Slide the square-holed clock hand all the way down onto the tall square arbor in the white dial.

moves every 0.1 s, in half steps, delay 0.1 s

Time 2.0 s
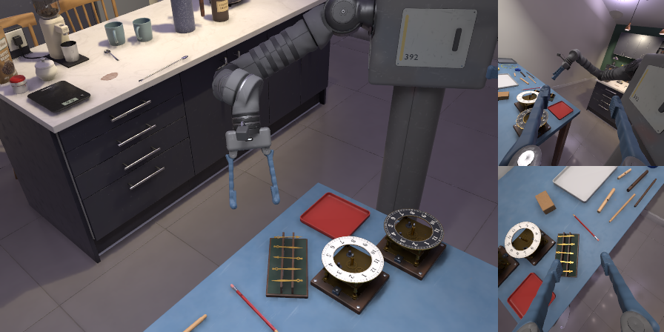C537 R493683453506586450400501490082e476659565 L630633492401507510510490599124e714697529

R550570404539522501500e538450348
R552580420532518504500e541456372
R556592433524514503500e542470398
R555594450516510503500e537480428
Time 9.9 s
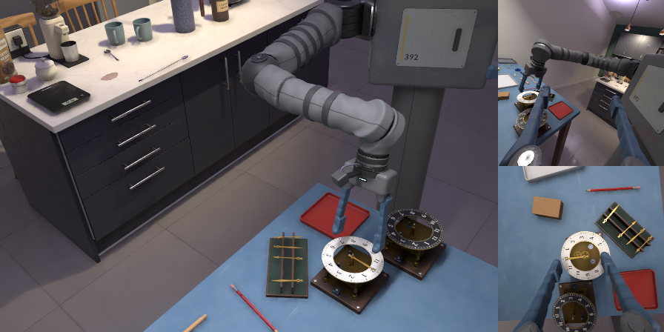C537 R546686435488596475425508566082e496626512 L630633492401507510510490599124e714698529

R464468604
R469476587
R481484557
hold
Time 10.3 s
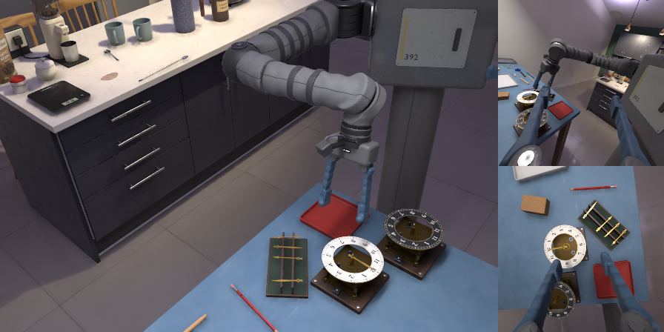C537 R541682450488596475425508566082e486624522 L630633492401507510510490599124e714698529

R497498511
hold
hold
hold
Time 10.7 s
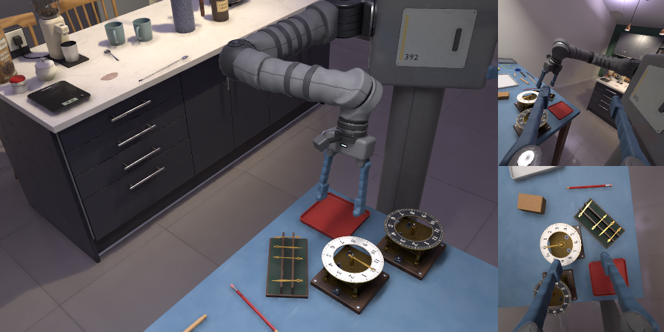C537 R540681451488596476425507566082e485624522 L630633492401507510510490599124e714698529

hold
hold
hold
hold
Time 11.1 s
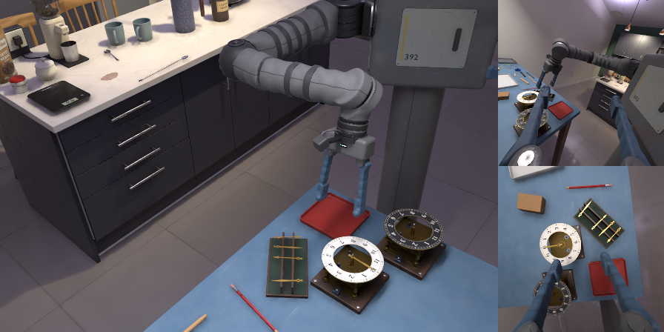C537 R540681451488596476425507566082e485624522 L630633492401507510510490599124e714697529

hold
hold
hold
hold
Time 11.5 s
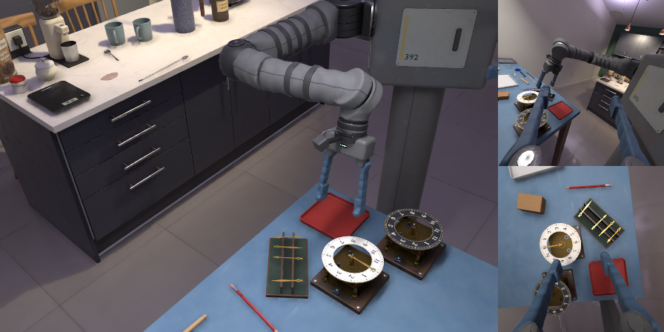C537 R540681451488596476425507566082e485624522 L630633492401507510510490599124e714697529

done
